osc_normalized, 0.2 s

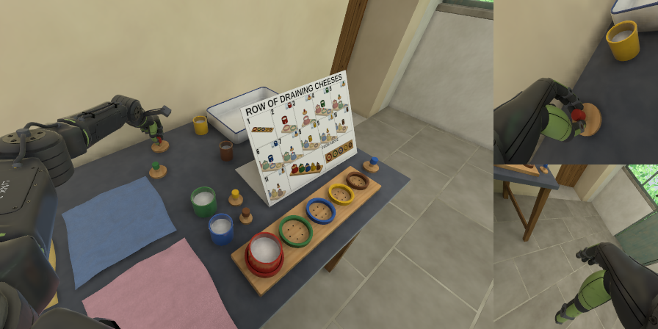R 156 -568 191, 0 0 -100, 100 0 0, 96, tips 15 -12 123, 21 106 124, 4 106 125, -13 107 122, -28 104 102. L 629 548 41, 0 0 -100, -92 -40 0, 15, tips 15 -31 124, 24 -61 125, 6 -61 125, -10 -40 61, -21 -40 55. Base. Head 18 45. Camera 98 25 574, 67 22 -71, 31 -95 0

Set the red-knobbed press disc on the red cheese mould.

[0.002, 0.000, 0.000, 0.000, 0.000, 0.000, -1.00, 0.000, 0.000, 0.000, 0.000, 0.000, 0.000, 0.000, 0.000, 0.000, 0.000, 0.000, 0.000, 0.000, 0.000, 0.000, 0.003, 0.000, 0.101, 0.000, 0.000, 0.000, 1.00, 0.000, 0.000, 0.000, 0.000, 0.000, 0.000, 0.000, 0.000, 0.000, 0.001, 0.000, -0.011, -0.004, 0.006, -0.006, 0.000, 0.000, 0.000, 0.000, 0.000]
